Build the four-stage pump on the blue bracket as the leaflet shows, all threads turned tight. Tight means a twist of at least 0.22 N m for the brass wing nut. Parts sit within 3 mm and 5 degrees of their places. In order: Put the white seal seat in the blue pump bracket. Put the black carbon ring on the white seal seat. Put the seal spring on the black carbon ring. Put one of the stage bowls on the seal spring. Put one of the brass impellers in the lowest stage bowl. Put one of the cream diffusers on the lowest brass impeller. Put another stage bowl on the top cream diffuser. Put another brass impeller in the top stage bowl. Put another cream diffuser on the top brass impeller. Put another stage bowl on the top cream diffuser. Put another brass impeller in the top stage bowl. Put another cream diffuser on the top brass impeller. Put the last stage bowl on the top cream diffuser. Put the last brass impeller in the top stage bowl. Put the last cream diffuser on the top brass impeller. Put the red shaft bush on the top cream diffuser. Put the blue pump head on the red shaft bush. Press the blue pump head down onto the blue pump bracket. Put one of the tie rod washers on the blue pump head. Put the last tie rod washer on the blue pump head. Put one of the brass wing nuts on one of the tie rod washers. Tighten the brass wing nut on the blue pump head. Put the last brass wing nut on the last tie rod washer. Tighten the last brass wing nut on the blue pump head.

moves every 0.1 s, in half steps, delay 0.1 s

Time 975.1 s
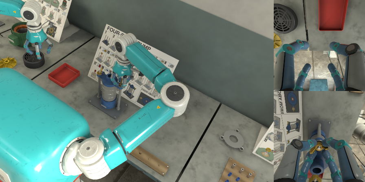C547 R511696449501600501400501491020t500483623i517500623m500516623r483500623e552649389 L413696488501600500598499521059t500536623i537500624m500463623r464500623e341639483

R501498498500612500500e498484495
R501496498500610500500
R501496498499610502500
R501498498499612502500r501500499e494482498
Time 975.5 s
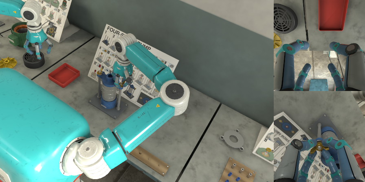C547 R511696449501600500425500566020t500483623i517500623m500516623r483500624e551645389 L413696488500600500598500521059t500536623i537500624m500463623r464500623e341639483

R501498498500612500500
R499496497500610500500
R499498497500610500500
R499498497500610500500e493478495
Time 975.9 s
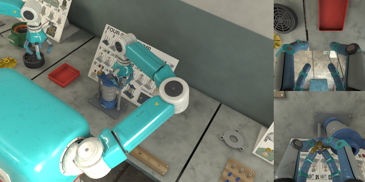C547 R511696449501600500487500599020t500483623i517500624m500516623r483500623e551643388 L413696488500600500598500521059t500536623i537500624m500463623r464500623e341639483

R499496497500610500500
R499496497500610500500
R498498499500612500500i499500499e491480497
R498496499500612500500
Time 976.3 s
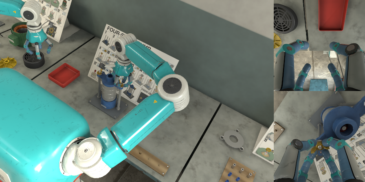C547 R511696448501600500563500578020t500483623i517500624m500516623r483500623e549638387 L414696488501600500598500521059t500536623i537500624m500463623r464500623e341639483

R499496497500610500500
R501498498502610501500e491478495
R501494498500600500500
R501478498500550500500
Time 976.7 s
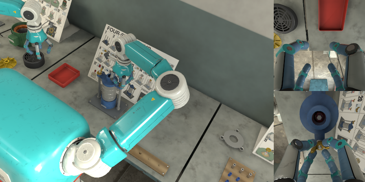C547 R511696448501600500600499498020t500483623i517500623m500516623r483500623e547633386 L414696488501600500598500521059t500536623i537500624m500463623r464500623e341639483

R500464500500490500500
R501470498500438500500i498500499
R499486497500406500500i499500500e508512501
R498496499500394500500e510518502
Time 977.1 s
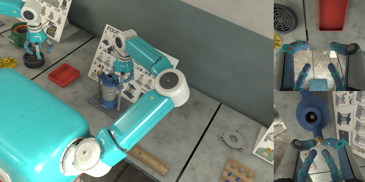C547 R511691448500600500600500505020t500483623i517500623m500516623r483500623e547632386 L414696488500600500598500521059t500536623i537500624m500463623r464500623e341639483

R498498499500392500500
R498500499500390500500
R501496498502390501500e508516503
R499496497502390501500
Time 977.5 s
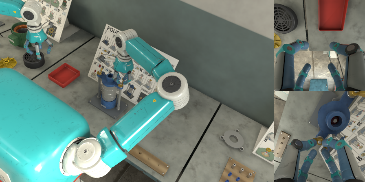C547 R511691449500600500566500575020t500483623i516500623m500516623r483500623e549637387 L414696488500600500598500521059t500536623i537500624m500463623r464500623e341639483

R499498497501390498500
R498498499501390498500
R500498500500390500500e505516504
R498498499500390500500
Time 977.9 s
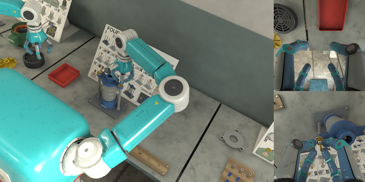C547 R511691449500600501481500598020t500483623i516500623m500516623r483500623e550642388 L414696488500600500598500521059t500536623i537500624m500463623r464500623e341639483

R499498497501392498500
R499496497501390498500
R498496499500390500500e502514505
R498498499500390500500
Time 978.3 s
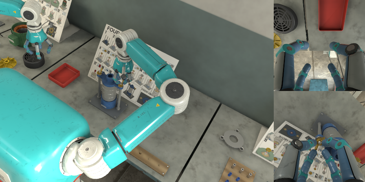C547 R511691448501600501422500563020t500483623i516500623m500516623r483500623e551645389 L414696488501600500598500521059t500536623i537500624m500463623r464500623e341639483

R499498497500390500500
R501498498500390500500
R500498500501390498500e500512504
R498496499501390498500
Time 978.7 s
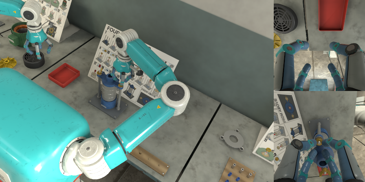C547 R511691448500600500401500487020t500483623i516500623m500516623r483500623e552649390 L414696488500600500598500521059t500536623i537500624m500463623r464500623e341639483

R499496497500392500500
R499498497500392500500
R499498497500390500500e501510503
R498498499500390500500
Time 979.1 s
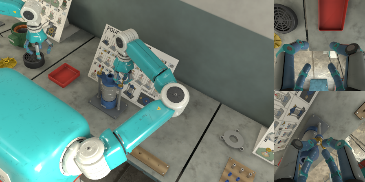C547 R511691448500600500449500414020t500483623i516500623m500516623r483500623e552652391 L414696488500600500598500521059t500536623i537500624m500463623r464500623e341639483

R500496500502398501500
R501498498502434501500
R499498497
hold
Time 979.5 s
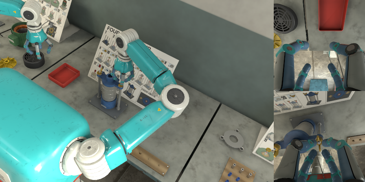C547 R511691449500600500505500400020t500483623i516500623m500516623r483500623e552654391 L414696488500600500598500521059t500536623i537500624m500463623r464500623e341639483

hold
R498518499
R498534499500510500500
R501526498500548500500e503504497
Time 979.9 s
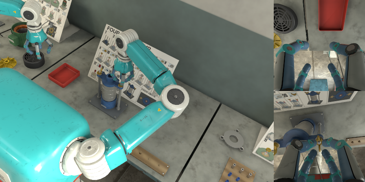C547 R511694448500600500505500400020t500483623i516500623m500516623r483500623e553656391 L413696488501600500598500521059t500536623i537500624m500463623r464500623e341639483

R501508498500588500500
R499498497500608500500
R501496498498612499500
R501496498500612500500e500484496
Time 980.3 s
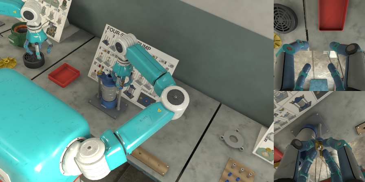C547 R511696449500600501454501411020t500483623i516500623m500516623r483500623e553655391 L413696488500600500598500521059t500536623i537500624m500463623r464500623e341639483

R499498497500614500500
R499498497500614500500
R501498498500612500500
R501496498500612500500e498482495
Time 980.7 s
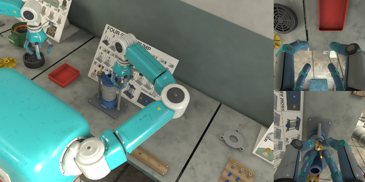C547 R511696449501600500403501474020t500483623i516500623m500517623r483500623e553652390 L414696488501600500598499521059t500536623i537500624m500463623r464500623e341639483

R499496497500614500500
R499496497499614502500
R498498499499612502500e497484497
R498498499500612500500
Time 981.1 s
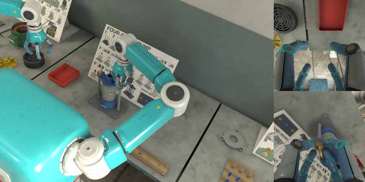C547 R511696448501600500416500554021t500483623i516500623m500517624r483500623e552649389 L413696488500600500598500521059t500536623i537500624m500463623r464500623e341639483

R498496499500614500500
R501496498500614500500m500499499
R501498498500612500500e496480494
R499498497500612500500
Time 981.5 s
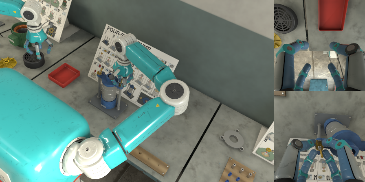C547 R511696449501600500483500599021t500483623i516500623m500517623r483500623e551646389 L414696488500600500598500521059t500536623i537500624m500463623r464500623e341639483

R501496498500614500500
R501498498500614500500m500498499
R501496498500614500500e493478495
R501496498500612500500m500498500
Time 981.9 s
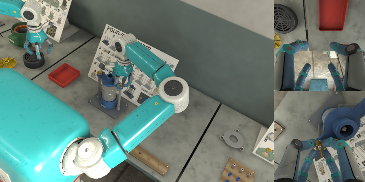C547 R511696449501600500561500579021t500483623i516500623m500517623r483500623e550642388 L414696488500600500598500521059t500536623i537500624m500463623r464500623e341639483

R499496497500612500500
R499498497500614500500e491478495
R499494497500604500500
R499478497500550500500
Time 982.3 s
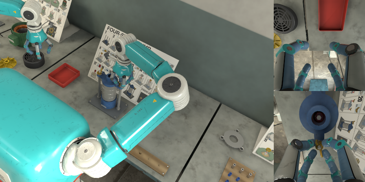C547 R511696449501600500600499498020t500483623i516500623m500516623r483500623e548636387 L414696488500600500598500521059t500536623i537500624m500463623r464500623e341639483

R499464497502490501500
R498470499502438501500
R498486499500406500500m500500499
R500498500500394500500m500501500e507516505
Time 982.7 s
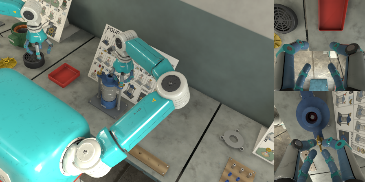C547 R511691448500600501599500514019t500483623i516500623m500516623r483500623e549636387 L413696488501600500598499521059t500536623i537500624m500463623r464500623e341639483

R501498498501392498500
R499496497501390498500
R499498497500390500500
R500498500500390500500e505518504
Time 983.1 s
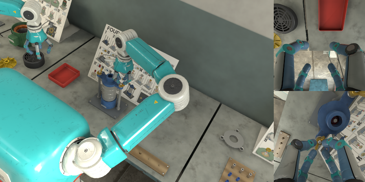C547 R511691448501600500566499575020t500483623i516500623m500516623r483500623e550639387 L413696488501600500598499521059t500536623i537500624m500463623r464500623e341639483

R498498499500390500500
R498498499500390500500
R499498497501390498500
R499498497501390498500e503512503
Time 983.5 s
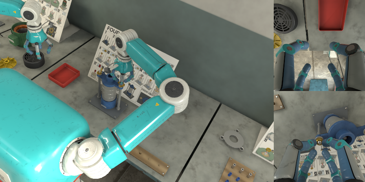C547 R511691449500600500491500600020t500483623i516500623m500517623r483500623e551643388 L413696488500600500598500521059t500536623i537500624m500463623r464500623e341639483

R498496499500390500500
R498496499500392500500
R501498498500392500500
R501498498500390500500e504514501
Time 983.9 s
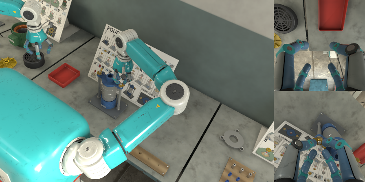C547 R511691449500600500422500563020t500483623i516500623m500517623r483500623e552647389 L413696488501600500598499521059t500536623i537500624m500463623r464500623e341639483

R498498499501390498500
R498496499501390498500
R499498497500390500500
R501498498500390500500e501510503
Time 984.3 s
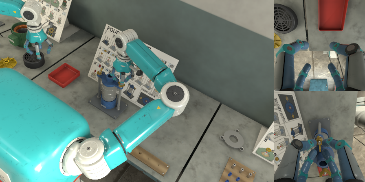C547 R511691449501600500401501487020t500483623i516500623m500517623r483500623e552650390 L413696488500600500598500521059t500536623i537500624m500463623r464500623e341639483

R499498497500390500500
R498496499500392500500
R498498499500390500500
R498498499502390501500e501512503
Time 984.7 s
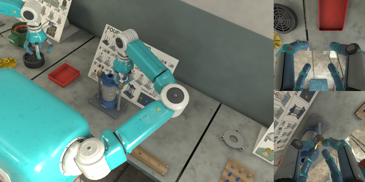C547 R511691448500600500441500419020t500483623i516500623m500517623r483500623e552653391 L413696488501600500598500521059t500536623i537500624m500463623r464500623e341639483

R499498497502398501500
R501496498501436498500
R501498498501476498500
R498496499
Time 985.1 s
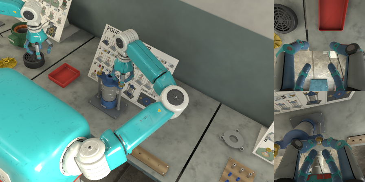C547 R511691448501600500504500400020t500483623i516500623m500517623r483500623e552655392 L414696488501600500598500521059t500536623i537500624m500463623r464500623e341639483

hold
hold
hold
R501518498500512500500
R501534498500528500500
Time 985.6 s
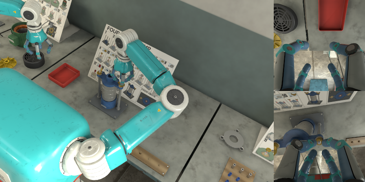C547 R511691449501600500506500400020t500483623i516500623m500517623r483500623e552655392 L414696488500600500598500521059t500536623i537500624m500463623r464500623e341639483

R499528497500556500500
R498508499500584500500e501494496
R498498499500598500500e499486497
R499496497500600500500
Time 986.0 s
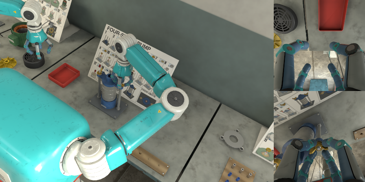C547 R511697449501600500467501405020t500483623i517500623m500517623r484500623e553657391 L414696488500600500598500521059t500536623i537500624m500463623r464500623e341639483

R499496497500600500500
R500498500500600500500
R500498500500600500500e500484496
R501496498500600500500
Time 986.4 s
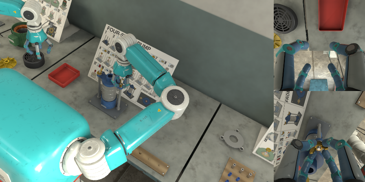C547 R511697449501600500412501452020t500483623i517500623m500517623r483500623e553655391 L414696488500600500598500521059t500536623i537500624m500463623r464500623e341639483

R501496498500602500500
R501498498500602500500
R501498498500602500500
R501496498500600500500
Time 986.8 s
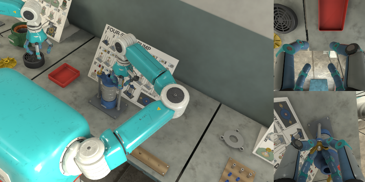C547 R511697449501600500403501524020t500483623i517500623m500517623r483500623e553652390 L413696488501600500598500521059t500536623i537500624m500463623r464500623e341639483

R501496498500600500500e497482497
R501498498500598500500
R501498498500584500500
R501498498500570500500
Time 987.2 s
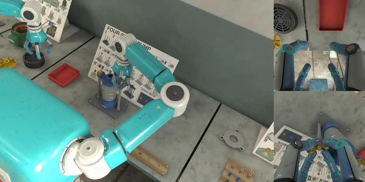C547 R511697449501600500450500587020t500483623i517500623m500517623r483500623e552649390 L413696488501600500598500521059t500536623i537500624m500463623r464500623e341639483

R501498498500562500500
R501496496500560500500
R501496496500560500500
R499498497500556500500e498484495
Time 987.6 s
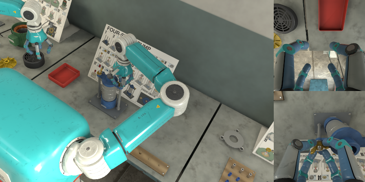C547 R511697449501600500488500599020t500483623i518500624m500517623r483500623e552648389 L413696488500600500598500521059t500536623i537500624m500463623r464500623e341639483

R499498497500544500500i497500499
R499496497500486500500
R501496498500470500500r501500500
Ri497500499
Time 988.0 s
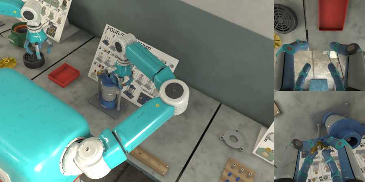C547 R511697449501600500508500600020t500483623i518500624m500517623r483500623e552646389 L413696488500600500598500521059t500536623i537500624m500463623r464500623e341639483

hold
Ri497500499
R499490497
R499472497
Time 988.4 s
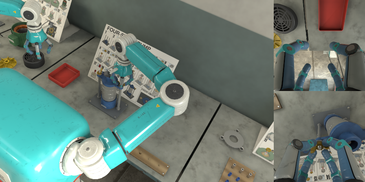C547 R511696449501600500502500600020t500483623i517500623m500517623r483500623e552647389 L414696488500600500598500521059t500536623i537500624m500463623r464500623e341639483

R505456493500498500500t500493500i504500499m500507500r493500500
R518446481500496500500t500485500i515500499m500515500r483500499
R537446464500492500500t500478500i524500500m500522500r477500500
R555442450500488500500t500482500i522500501m500520500r481500500
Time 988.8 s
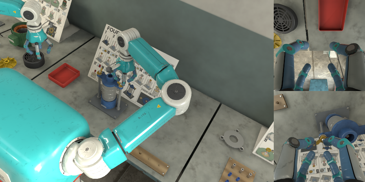C547 R515686445501600500499500600046t500469623i528500623m500529623r470500623e553642384 L413696488501600500598500521059t500536623i537500624m500463623r464500623e341639483

R564442441500486500500m500513500
R568440438500484500500
R565444439500484500500i502500500
R562448442500486500500
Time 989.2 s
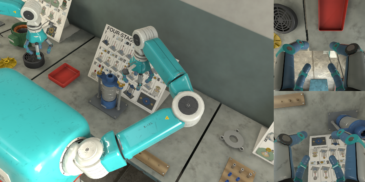C547 R528675434500600501489499599069t500459623i541500623m500541623r459500623e559640373 L414696488501600500598500521059t500536623i537500624m500463623r464500623e341639483

R553454449500488500500e509478440
R542462460498490499500e503476452
R527472474498494499500e500484470
R513488488
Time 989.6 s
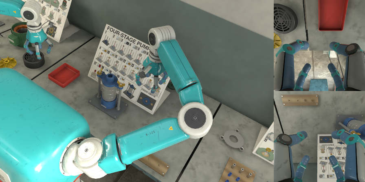C547 R538667424500600500481500598069t500459623i541500623m500541623r459500623e561637360 L413696488501600500598499521059t500536623i537500624m500463623r464500623e341639483

R503496497500500500500
hold
hold
hold
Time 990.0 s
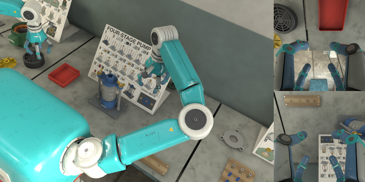C547 R539666423500600500480500598069t500459623i541500623m500541623r459500623e561636358 L414696488500600500598500521059t500536623i537500624m500463623r464500623e341639483

hold
hold
hold
hold
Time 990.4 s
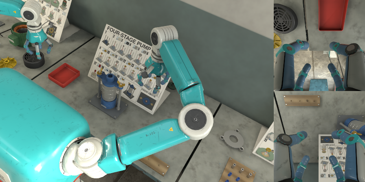C547 R539666423500600500480500598069t500459623i541500623m500541623r459500623e561636359 L414696488500600500598500521059t500536623i537500624m500463623r464500623e341639483

hold
hold
hold
hold
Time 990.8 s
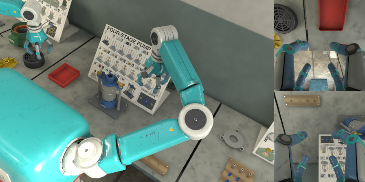C547 R539666423500600500480500598069t500459623i541500623m500541623r459500623e561636359 L414696488500600500598500521059t500536623i537500624m500463623r464500623e341639483

done
